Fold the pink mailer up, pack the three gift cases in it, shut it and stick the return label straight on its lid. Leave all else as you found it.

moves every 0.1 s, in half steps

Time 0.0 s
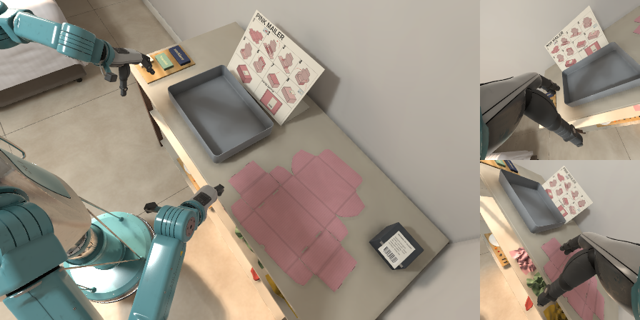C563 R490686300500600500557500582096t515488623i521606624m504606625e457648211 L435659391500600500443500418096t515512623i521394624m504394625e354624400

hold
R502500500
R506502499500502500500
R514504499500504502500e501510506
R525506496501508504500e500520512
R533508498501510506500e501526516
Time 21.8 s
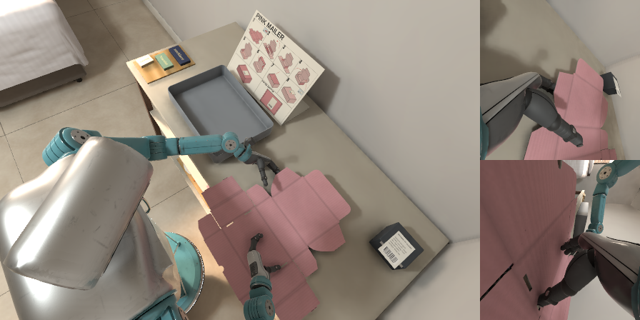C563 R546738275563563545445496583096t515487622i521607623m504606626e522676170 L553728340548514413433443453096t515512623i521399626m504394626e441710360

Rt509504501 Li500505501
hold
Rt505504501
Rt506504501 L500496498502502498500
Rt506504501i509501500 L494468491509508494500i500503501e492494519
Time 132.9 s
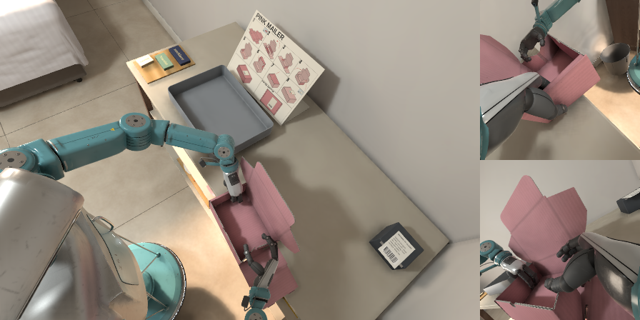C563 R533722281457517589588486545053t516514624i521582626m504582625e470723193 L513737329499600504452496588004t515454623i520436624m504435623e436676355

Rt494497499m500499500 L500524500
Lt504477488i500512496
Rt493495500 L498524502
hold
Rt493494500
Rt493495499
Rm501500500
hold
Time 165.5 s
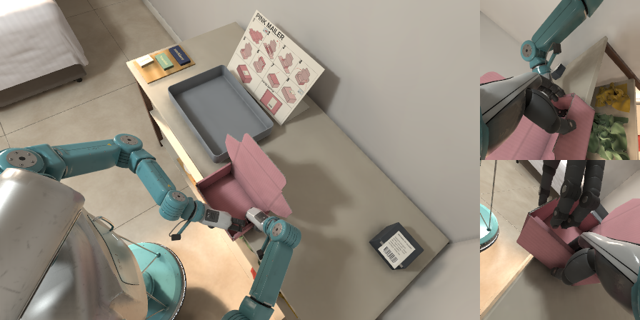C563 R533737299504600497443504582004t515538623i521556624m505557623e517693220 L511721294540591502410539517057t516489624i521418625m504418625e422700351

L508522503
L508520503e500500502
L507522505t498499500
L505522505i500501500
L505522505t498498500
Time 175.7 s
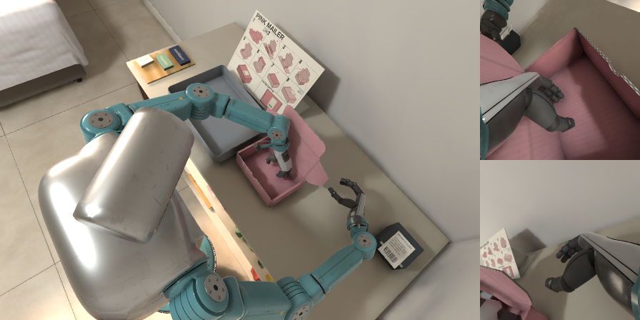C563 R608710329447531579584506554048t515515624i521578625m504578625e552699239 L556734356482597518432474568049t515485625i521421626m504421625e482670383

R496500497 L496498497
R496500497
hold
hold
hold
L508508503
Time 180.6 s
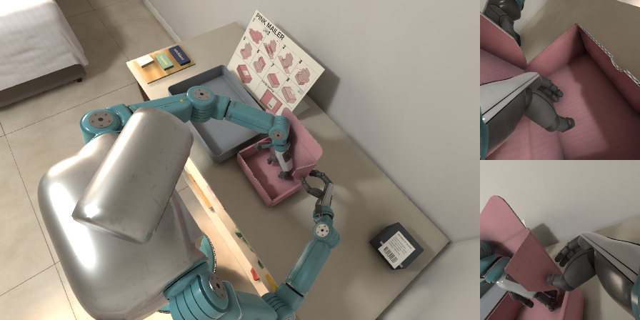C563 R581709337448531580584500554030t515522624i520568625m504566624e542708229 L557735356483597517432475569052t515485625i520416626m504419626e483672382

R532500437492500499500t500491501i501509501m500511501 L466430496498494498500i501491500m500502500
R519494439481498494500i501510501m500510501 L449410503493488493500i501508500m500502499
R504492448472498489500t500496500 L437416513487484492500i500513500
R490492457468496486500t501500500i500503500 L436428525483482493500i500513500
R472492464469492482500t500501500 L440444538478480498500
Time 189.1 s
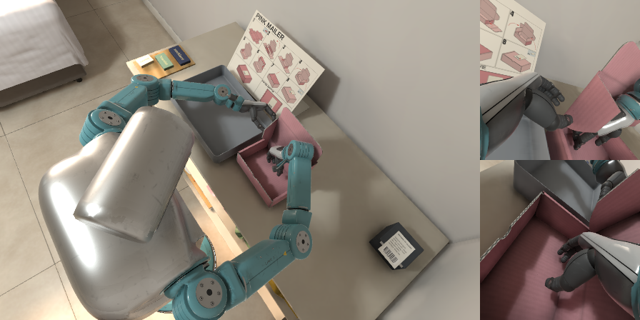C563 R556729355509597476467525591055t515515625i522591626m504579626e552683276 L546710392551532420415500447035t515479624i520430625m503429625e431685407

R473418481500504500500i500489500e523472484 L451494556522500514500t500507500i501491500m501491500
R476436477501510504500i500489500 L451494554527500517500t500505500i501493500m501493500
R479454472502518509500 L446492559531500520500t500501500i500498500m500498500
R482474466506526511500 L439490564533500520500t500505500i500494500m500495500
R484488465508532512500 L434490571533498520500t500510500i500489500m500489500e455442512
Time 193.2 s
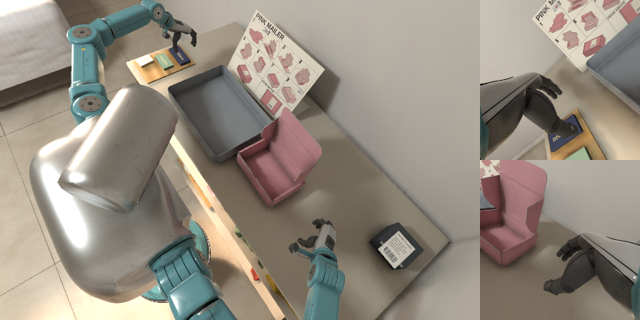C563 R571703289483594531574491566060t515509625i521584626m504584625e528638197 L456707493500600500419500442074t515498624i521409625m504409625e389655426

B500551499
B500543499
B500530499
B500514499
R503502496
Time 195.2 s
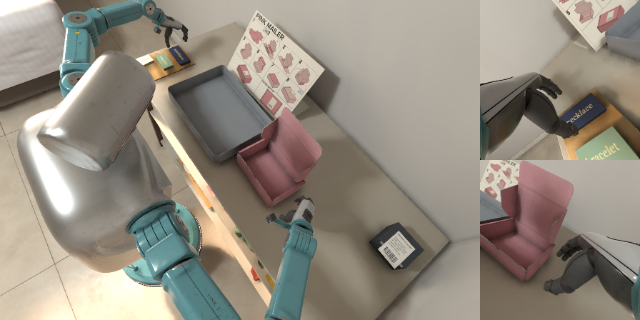C563 R560703304483594531575491566060t515509625i521584626m504584625e516638213 L445718510501600500418501442074t515498624i521409625m504409625e380658443

hold
hold
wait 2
L502500500
L504500501
hold
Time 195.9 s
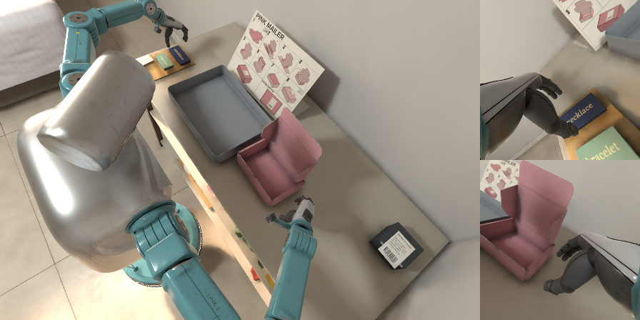C563 R560703304483594531575491566060t515509625i521584626m504584625e516638213 L445718510500600500418500442074t515498624i521409625m504409625e381658443

hold
hold
L502532502
L503564505
L503572505
L502560502500500498500
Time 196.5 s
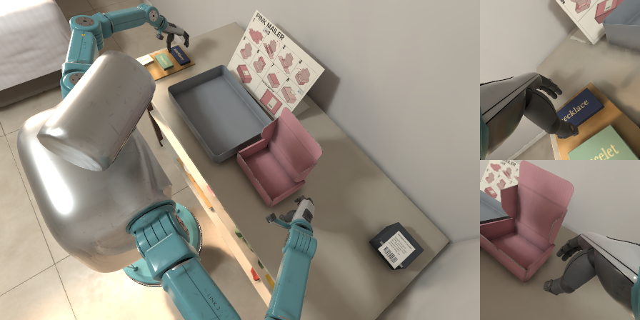C563 R560703305483594531575491566060t515509625i521584626m504584625e517638213 L446728511500600500418499442074t515498624i521409625m504409625e384662443

L500548500
L500540500
L500524500
hold
L500500500
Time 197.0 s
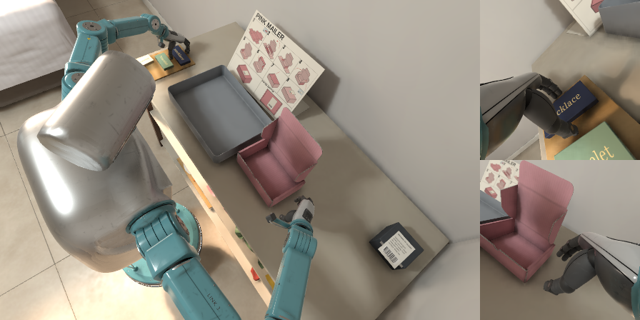C563 R560703304483594531575491566060t515509625i521584626m504584625e516638213 L446736511501600500418500442074t515498624i521409625m504409625e386665443

Lt500497500i500503500m500503500
Lt500492500i500509500m500509500
Lt500488500i500512500m500512500
Lt500489500i500512500m500512500
Lt500490500i500505500m500505500
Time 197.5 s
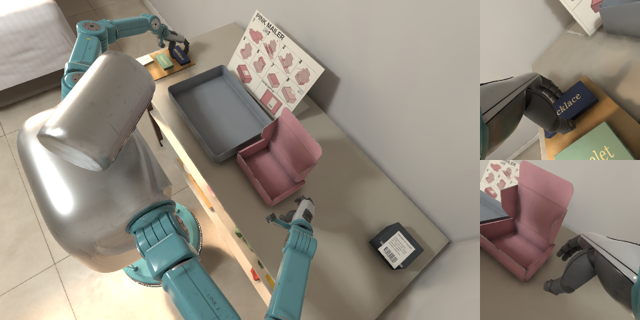C563 R560703304483594531575491566060t515509625i521584626m504584625e516638213 L446736511501600500418500442053t515488625i521421625m504420625e386665443

Lt500501500i500501500m500499500
Lt501494500i500503500m500501500
Lt501489499i500507499m500503499
Lt501484498i500510499m500505499
hold
Lt501484498i500512499m500507499
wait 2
L500476500t501484498
L500448500
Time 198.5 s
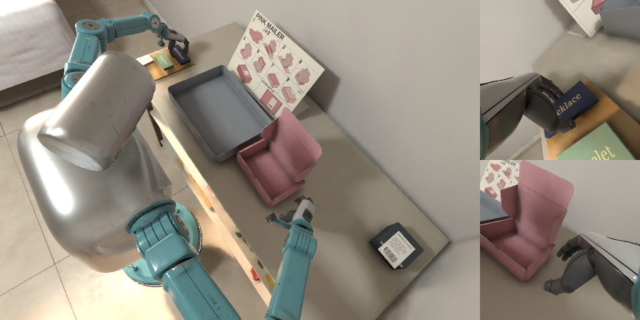C563 R560703305483594531575491566060t515509625i521584626m504584625e517638213 L446734511500600500418500443051t515487625i521422626m504421625e386665443

L500426500
L501420496
L507426483
L519438465
L529460440500502500500
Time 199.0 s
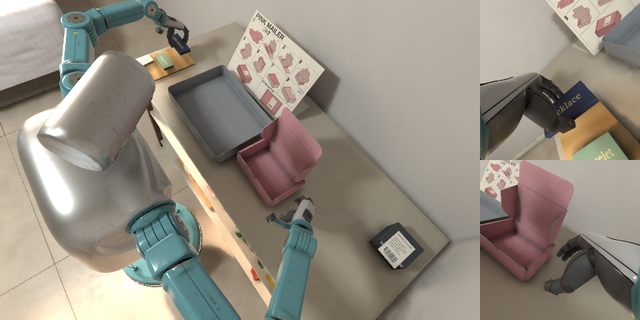C563 R560703304483594531575491566060t515509625i521584626m504584625e516638213 L448715506501600500418501442051t515487625i521422626m504421625e379658442

L539478420
L546488407
L549490401
L551492402498502500500e494490499
L549492401
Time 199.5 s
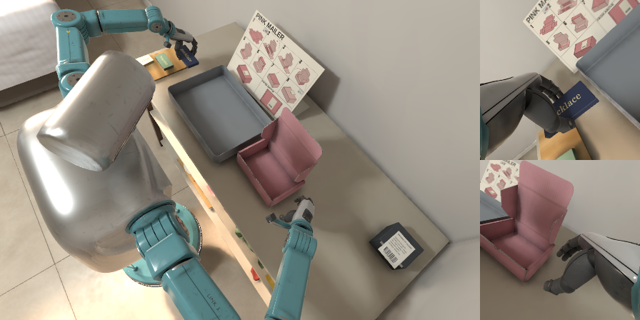C563 R560703304483594531575491566060t515509625i521584626m504584625e517638213 L461712481500600501417501444051t515487625i521422626m504421625e374655440

L549490401
L549492401
L548492403
L548492403500502500500
L549492401
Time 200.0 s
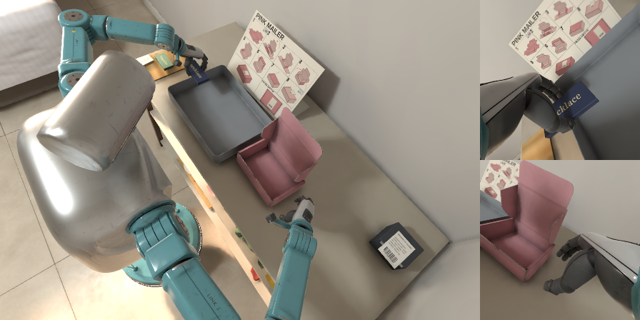C563 R560703304483594531575491566060t515509625i521584626m504584625e517638213 L472710458501600501417501444051t515487625i521422626m504421625e378656442

L549494401e554504514
L549496401498502500500
L548498403
L548500403
L549502401
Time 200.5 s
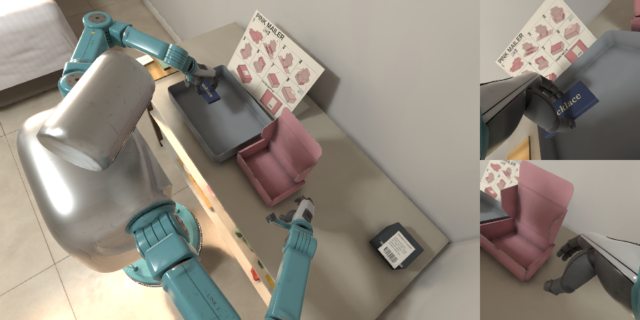C563 R560703304484594531575491566060t515509625i521584626m504584625e517638213 L486709430501600500417501445051t515487625i521422626m504421625e395659445

L549502401500502502500e598510500
L551502402e605506493
L550500404500502500500
L548502403
L547502401
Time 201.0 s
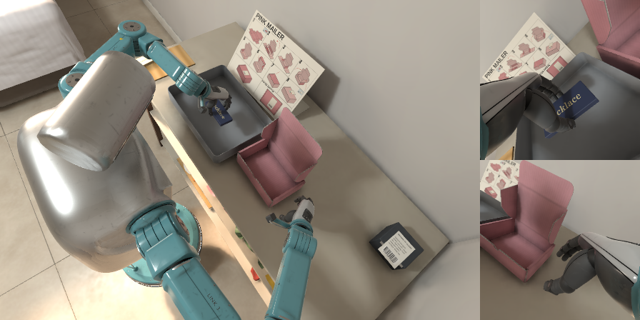C563 R560703304484594531575491566060t515509625i521584626m504584625e517638213 L499709404500600500416500446051t515487625i521422626m504421625e422662443

L549502401e606510456
L551502402500502500500e603506450
L550502404e596506442
L552502406e592506433
L556502407e584506428
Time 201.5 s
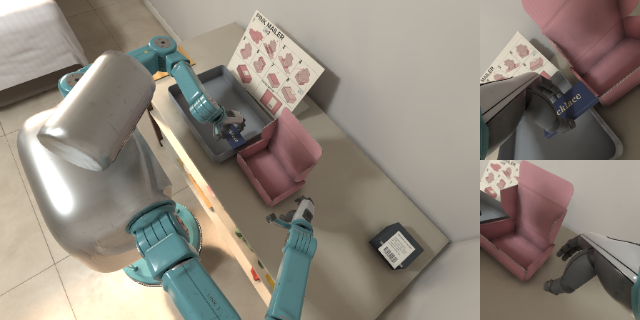C563 R560703304484594531575491566060t515509625i521584626m504584625e517638213 L513710378500600500416500446051t515487625i521422626m504421625e449664428

L559504409e577506423
L561504412e570504419
L565504412e562502416
L568504417e555500412
L572506432e543498419
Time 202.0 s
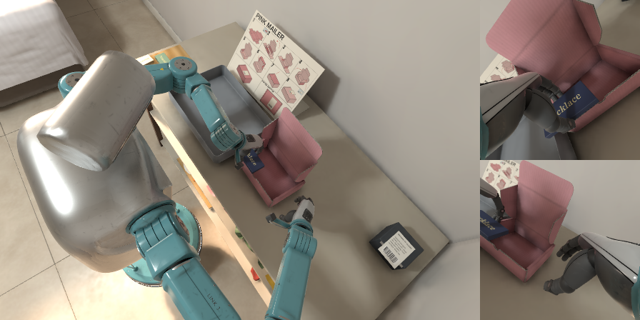C563 R560703304484594531575491566060t515509625i521584626m504584625e517638213 L528711358500600500416500446051t515487625i521422626m504421625e467665406

L574506451e534496427
L580508474e526494438
L581512492
L564526504
L546542506
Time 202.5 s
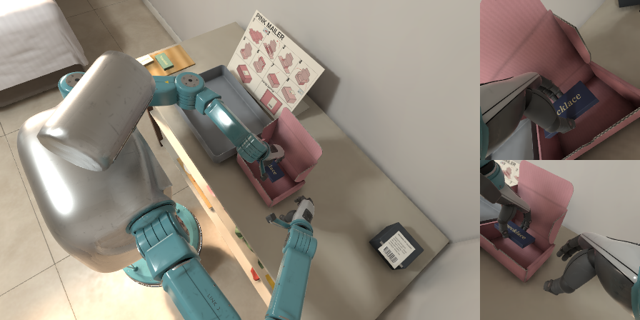C563 R560703304483594531575491566060t515509625i521584626m504584625e517638213 L548716351499600500416500446051t515487625i521422626m504421625e474664389

L523560506
L509572504
L502572502
L500564502
L500554502e489538492
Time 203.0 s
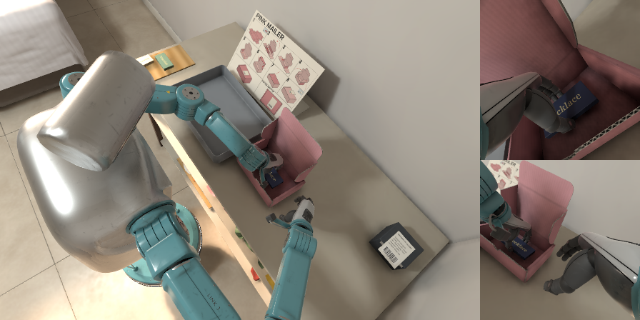C563 R560703304483594531575491566060t515509625i521584626m504584625e517638213 L550731351500600500416500446051t515487625i521422626m504421625e473673384

L500542502e492532490
L500524500
Lt500488499i499509499m500504500
Lt500496500i500503500m500501500
Lt500501500i500499500m500499500
Lt500501500i500499500
Lt500501500i500498500m500498500
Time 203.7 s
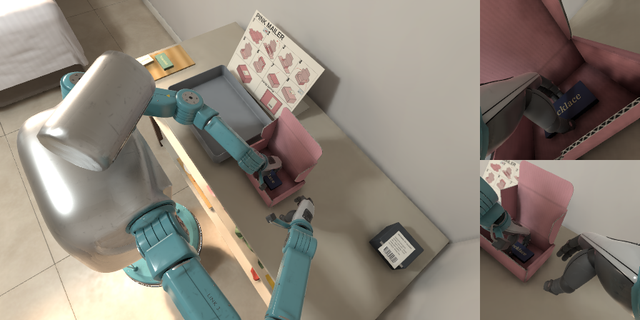C563 R560703304483594531575491566060t515509625i521584626m504584625e517638213 L550737351500600500416500446054t515489625i521420626m504420625e472677383

Lt500502500i500498500m500498500
Lt500505500i500493500m500494500
Lt500507500i500492500m500493500
Lt500504500
hold
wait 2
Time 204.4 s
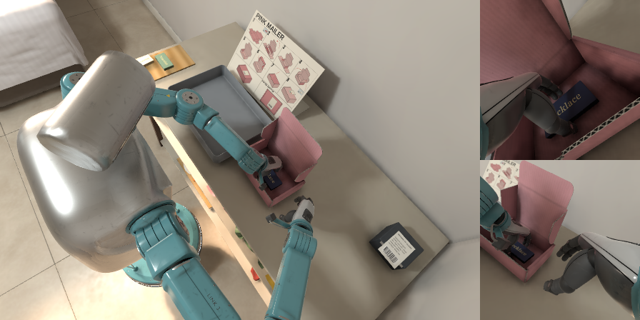C563 R560703304483594531575491566060t515509625i521584626m504584625e517638213 L550737351500600500416500446068t515495625i521411626m504412625e472677383

L500462500
L500424500
L496408501
L486414499
L462430495e497470536
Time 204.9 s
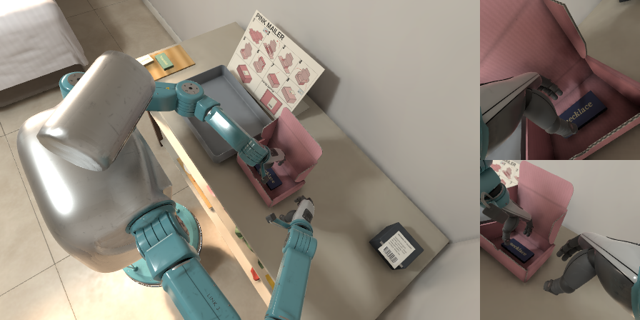C563 R560703304483594531575491566060t515509625i521584626m504584625e517638213 L549720351501600500416501446068t515495625i521411626m504412625e473671387

L436450496e491482547
L417468509e484482562
L410480524e476478573
L415490552e464484583
L423494575e451494591
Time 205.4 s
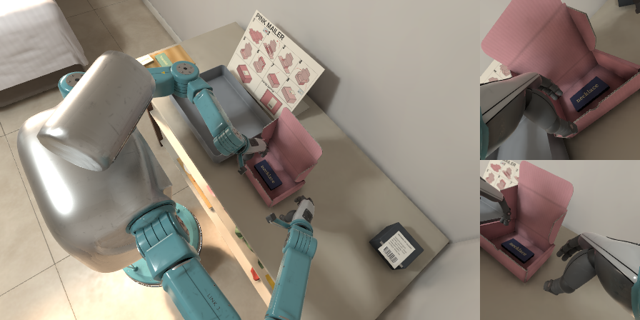C563 R560703304483594531575491566060t515509625i521584626m504584625e516638213 L529711356501600500415501447068t515495625i521411626m504412625e468665405

L429496589e440500593
L430496591t500501500m500499500e433498589
L432496591e425496586
L432496591e418496580
L434498594e409494575
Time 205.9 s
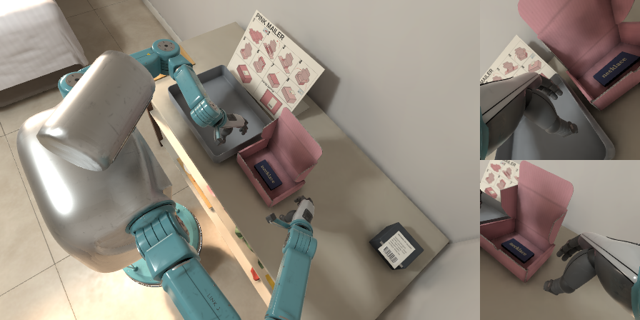C563 R560703304483594531575491566060t515509625i521584626m504584625e517638213 L511710379501600500415501447069t515496625i521411626m504411625e449665428

L434498594500498502500e402492569
L436498594e395490560
L436498594e387488552
L436496594e383486541
L436498592e378484532
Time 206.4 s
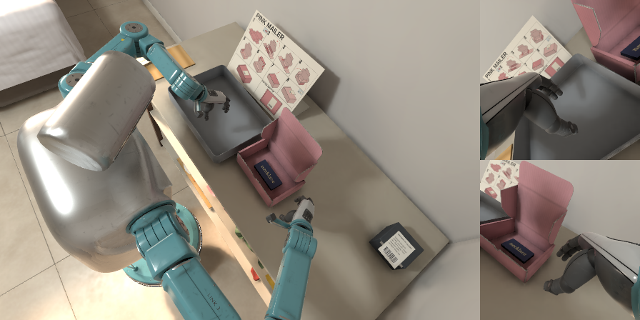C563 R560703304483594531575491566060t515509625i521584626m504584625e517638213 L494709404501600500416501446070t515496625i521411626m504411625e420662443

L436498592500498500500
L436496594
L436496594
L436498594500498502500
L436500594
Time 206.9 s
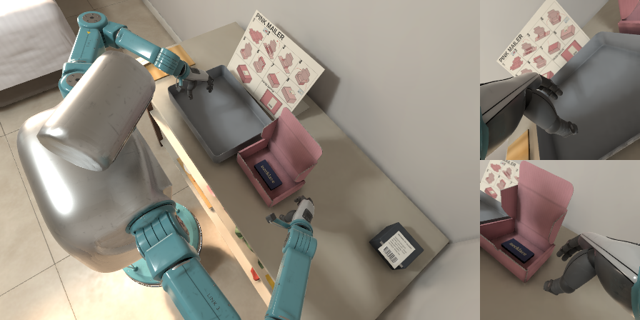C563 R560703304483594531575491566060t515509625i521584626m504584625e516638213 L477708429500600500416500445070t515496625i521411626m504411625e388658445

L436504592
L436508592
L436510592500498500500
L438512594
L438514592
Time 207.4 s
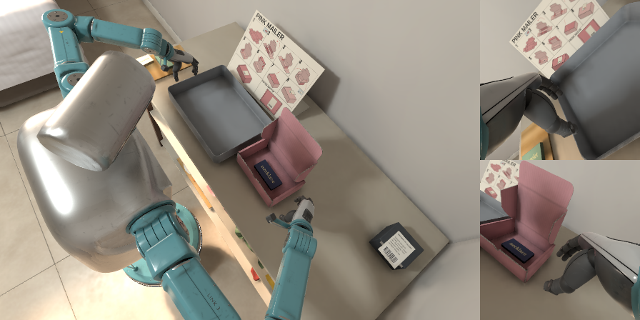C563 R560703304483594531575491566060t515509625i521584626m504584625e517638213 L460710453500600500417500444070t515496625i521411626m504411625e367654437

L436514592502498500500
L436516592
L436516594
L436516594500498500500
L436514592
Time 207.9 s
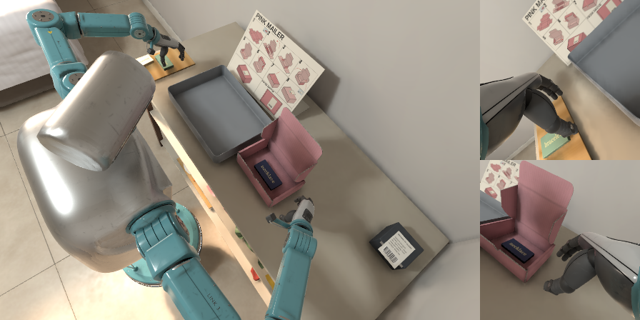C563 R560703304483594531575491566060t515509625i521584626m504584625e517638213 L443714477500600500418500443070t515496625i521411626m504411625e359651433

L436514592
L436514592
L441514587
L464510554502498500500
L486504520
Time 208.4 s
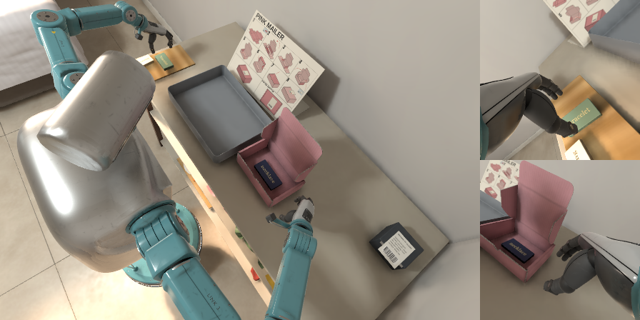C563 R560703304483594531575491566060t515509625i521584626m504584625e516638213 L429717498501600500418500443070t515496625i521411626m504411625e361652434

hold
hold
hold
L500532500500502500500
L500564500
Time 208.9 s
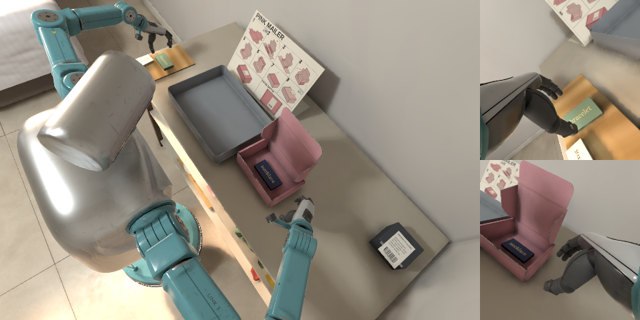C563 R560703304484594531575491566060t515509625i521584626m504584625e516638213 L428720499500600500418501442070t515496625i521411626m504411625e362653435

L500572500500502502500
L500560500
L498548500
L500540500
L500524500
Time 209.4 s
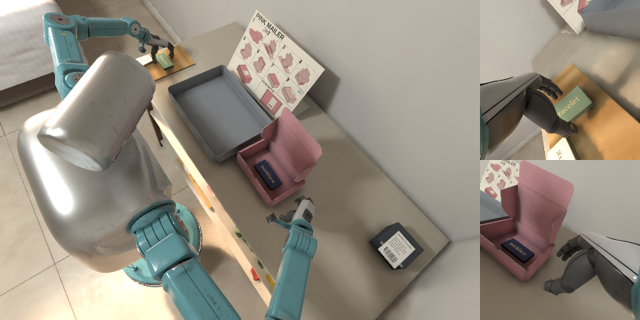C563 R560703304483594531575491566060t515509625i521584626m504584625e517638213 L428735499500600500418500443070t515496625i521411626m504411625e366657437

L500510500
hold
Lt500499500i500501500m500503500
Lt500493500i500506500m500508500
Lt500490500i500510500m500512500
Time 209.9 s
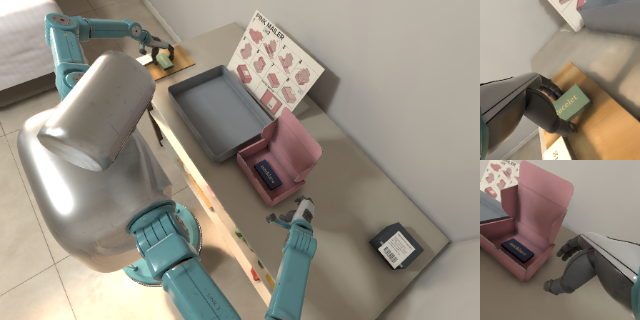C563 R560703304483594531575491566060t515509625i521584626m504584625e517638213 L428736499500600500418500443063t515493625i521415626m504416625e367657437

Lt500490500i500510500m500512500
Lt500490500i500510500m500505500
Lt500497500i500505500
Lt500500499i500502499m500502499
Lt501494499i500505499m500504499
Lt501487498i500509498m500506498
